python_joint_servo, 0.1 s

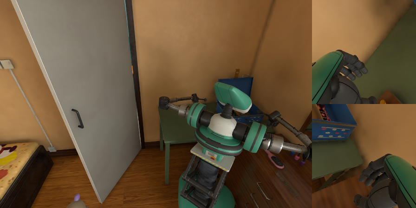R joints 111 83 -91 135 59 -73 64, 486 -271 167, 6 -1 -100, 99 -14 6, 25, tips 15 27 124, 21 67 125, 4 67 125, -13 68 121, -28 70 110. L joints 98 97 -90 131 42 -60 68, 498 393 127, 19 7 -98, -92 -33 -20, 48, tips 15 -15 124, 21 -78 126, 4 -78 125, -12 -79 122, -27 -81 109. Torso joints 158. Base. Camera -889 -178 1080, 65 53 -54, 62 -78 -3
right.servo_j([1.929, 1.450, -1.590, 2.348, 1.024, -1.283, 1.112])
right.gripper.move(0.025)
right.move_thumb(0.015, 0.027, 0.124)
right.move_index(0.021, 0.067, 0.125)
right.move_middle(0.004, 0.067, 0.125)
right.move_ring(-0.013, 0.068, 0.121)
right.move_little(-0.028, 0.070, 0.110)
left.servo_j([1.711, 1.696, -1.576, 2.278, 0.736, -1.044, 1.180])
left.gripper.move(0.048)
left.move_thumb(0.015, -0.015, 0.124)
left.move_index(0.021, -0.078, 0.126)
left.move_middle(0.004, -0.078, 0.125)
left.move_ring(-0.012, -0.079, 0.122)
left.move_little(-0.027, -0.081, 0.109)
torso.move(0.158)
base.move(0.000, 0.000, 0.000)

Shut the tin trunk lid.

right.servo_j([1.929, 1.452, -1.590, 2.349, 1.024, -1.281, 1.111])
right.gripper.move(0.026)
right.move_index(0.021, 0.068, 0.126)
left.servo_j([1.711, 1.696, -1.575, 2.280, 0.736, -1.046, 1.181])
left.move_middle(0.004, -0.079, 0.125)
base.move(0.002, 0.001, 0.115)
